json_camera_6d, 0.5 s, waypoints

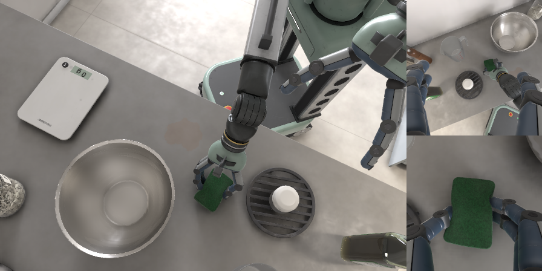R 25 131 798, -29 75 59, -90 -43 11, 49, tips 0 -36 146, 12 30 147, -12 29 147. L 176 -23 438, -44 70 56, -65 -68 34, 126, tips 0 75 145, 12 -74 147, -12 -74 147. Camera 828, 4 -34 -94
{"right": {"position": [0.025, 0.131, 0.798], "rotation": [-0.335, 0.501, -0.798, -0.898, -0.426, 0.109], "gripper": 0.049, "thumb": [0.000, -0.036, 0.146], "index": [0.012, 0.030, 0.147], "middle": [-0.012, 0.029, 0.147]}, "left": {"position": [0.176, -0.023, 0.438], "rotation": [-0.622, 0.215, -0.753, -0.647, -0.682, 0.340], "gripper": 0.126, "thumb": [0.000, 0.075, 0.145], "index": [0.012, -0.074, 0.147], "middle": [-0.012, -0.074, 0.147]}}

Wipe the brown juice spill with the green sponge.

{"right": {"position": [0.025, 0.141, 0.804], "rotation": [-0.333, 0.497, -0.801, -0.898, -0.425, 0.110], "gripper": 0.034, "thumb": [0.000, -0.031, 0.145], "index": [0.012, 0.026, 0.146], "middle": [-0.012, 0.024, 0.146]}, "left": {"position": [0.176, -0.023, 0.438], "rotation": [-0.622, 0.214, -0.753, -0.647, -0.682, 0.341], "gripper": 0.126, "thumb": [0.000, 0.075, 0.145], "index": [0.012, -0.074, 0.147], "middle": [-0.012, -0.074, 0.147]}}
